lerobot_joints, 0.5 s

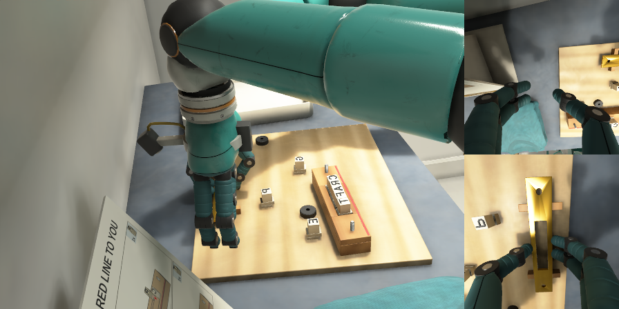R joints 118 38 -82 61 -83 86 -137, 632 -67 35, 0 0 -100, 99 10 0, 27, tips 0 -22 145, 12 22 146, -12 22 146. L joints 136 61 -97 81 -68 88 -46, 585 183 145, 0 3 -100, -3 -100 -3, 33, tips 0 26 146, 12 -25 147, -12 -24 146. Torso joints 363. Base. Camera 485 659 526, 15 -85 -51, -99 -10 -11
{"right_j1.pos": 118.4, "right_j2.pos": 37.7, "right_j3.pos": -81.9, "right_j4.pos": 61.0, "right_j5.pos": -83.4, "right_j6.pos": 86.3, "right_j7.pos": -137.1, "right_grip.pos": 21, "right_thumb_x.pos": 0.0, "right_thumb_y.pos": -22.0, "right_thumb_z.pos": 144.9, "right_index_x.pos": 11.5, "right_index_y.pos": 22.2, "right_index_z.pos": 146.3, "right_middle_x.pos": -11.5, "right_middle_y.pos": 22.0, "right_middle_z.pos": 146.5, "left_j1.pos": 135.6, "left_j2.pos": 60.7, "left_j3.pos": -97.4, "left_j4.pos": 81.3, "left_j5.pos": -68.4, "left_j6.pos": 87.6, "left_j7.pos": -45.7, "left_grip.pos": 26, "left_thumb_x.pos": 0.0, "left_thumb_y.pos": 25.6, "left_thumb_z.pos": 145.9, "left_index_x.pos": 11.5, "left_index_y.pos": -24.6, "left_index_z.pos": 146.6, "left_middle_x.pos": -11.5, "left_middle_y.pos": -24.1, "left_middle_z.pos": 146.5, "t1.pos": 362.9, "forward.pos": 0.0, "left.pos": 0.0, "turn_left.pos": 0.0}

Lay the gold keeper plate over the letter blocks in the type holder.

{"right_j1.pos": 121.6, "right_j2.pos": 40.9, "right_j3.pos": -80.3, "right_j4.pos": 68.8, "right_j5.pos": -81.6, "right_j6.pos": 89.5, "right_j7.pos": -131.8, "right_grip.pos": 10, "right_thumb_x.pos": 0.0, "right_thumb_y.pos": -10.6, "right_thumb_z.pos": 140.8, "right_index_x.pos": 11.5, "right_index_y.pos": 13.5, "right_index_z.pos": 143.3, "right_middle_x.pos": -11.5, "right_middle_y.pos": 11.5, "right_middle_z.pos": 143.5, "left_j1.pos": 135.7, "left_j2.pos": 60.7, "left_j3.pos": -97.4, "left_j4.pos": 81.4, "left_j5.pos": -68.4, "left_j6.pos": 87.6, "left_j7.pos": -45.6, "left_grip.pos": 26, "left_thumb_x.pos": 0.0, "left_thumb_y.pos": 25.7, "left_thumb_z.pos": 145.9, "left_index_x.pos": 11.5, "left_index_y.pos": -25.1, "left_index_z.pos": 146.7, "left_middle_x.pos": -11.5, "left_middle_y.pos": -23.9, "left_middle_z.pos": 146.4, "t1.pos": 362.9, "forward.pos": -0.1, "left.pos": 0.2, "turn_left.pos": 0.0}
